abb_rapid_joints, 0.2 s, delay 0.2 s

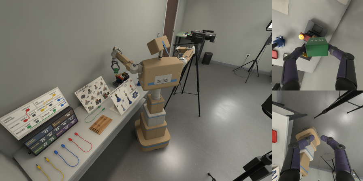R joints 111 54 -124 90 -72 12 -118, 399 -440 1056, 0 0 -100, -46 -89 0, 17, tips 0 -17 146, 0 16 146. L joints 114 34 -134 58 -75 32 -3, 476 442 1123, 0 0 -100, 40 92 0, 51, tips 0 33 145, 0 -35 146. Torso joints 649. Base. Camera -1146 547 2033, 76 -19 -63, -24 -97 0
T_ROB_R: MoveAbsJ [110.6,53.5,-124.3,89.6,-72.3,11.9,-118.5], vmax, fine, tool0;
T_ROB_R: g_MoveTo 16.9;
T_ROB_R: Set_thumb [0.0,-17.1,146.2];
T_ROB_R: Set_index [0.0,16.4,146.3];
T_ROB_L: MoveAbsJ [114.1,34.1,-133.6,57.9,-75.0,32.0,-3.0], vmax, fine, tool0;
T_ROB_L: g_MoveTo 50.7;
T_ROB_L: Set_thumb [0.0,32.7,145.1];
T_ROB_L: Set_index [0.0,-34.6,146.1];
Set_torso [649.4];
Set_base [0.0,0.0,0.0];

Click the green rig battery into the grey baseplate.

T_ROB_R: MoveAbsJ [110.6,53.5,-124.3,89.6,-72.3,12.0,-118.5], vmax, fine, tool0;
T_ROB_R: g_MoveTo 16.7;
T_ROB_R: Set_thumb [0.0,-16.5,146.3];
T_ROB_L: MoveAbsJ [110.9,45.9,-132.3,70.7,-68.3,22.0,-18.1], vmax, fine, tool0;
T_ROB_L: g_MoveTo 35.8;
T_ROB_L: Set_thumb [0.0,-3.2,131.2];
T_ROB_L: Set_index [0.0,15.8,122.2];
